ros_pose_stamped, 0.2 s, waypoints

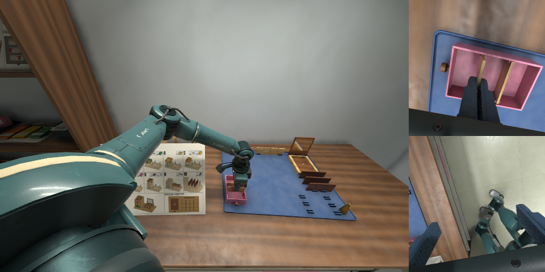R 370 -278 420, -1 -1 -100, -76 -65 1, 110. L 508 216 67, 0 0 -100, 81 59 0, 3. Base. Head 40 34. Camera 97 57 625, 63 53 -56, 64 -77 0
right_pose: {position: {x: 0.3697, y: -0.2781, z: 0.4197}, orientation: {x: 0.907, y: -0.421, z: -0.001, w: 0.004}}
right_gripper: {position: 0.1100}
left_pose: {position: {x: 0.5084, y: 0.2160, z: 0.0673}, orientation: {x: 0.453, y: 0.891, z: -0.001, w: 0.001}}
left_gripper: {position: 0.0029}
base: {forward: 0.0000, left: 0.0000, turn_left: 0.000}
head: {pan: 0.699, tilt: 0.593}

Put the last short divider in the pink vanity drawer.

left_pose: {position: {x: 0.5091, y: 0.2166, z: 0.0622}, orientation: {x: 0.453, y: 0.891, z: -0.001, w: 0.001}}
left_gripper: {position: 0.0000}
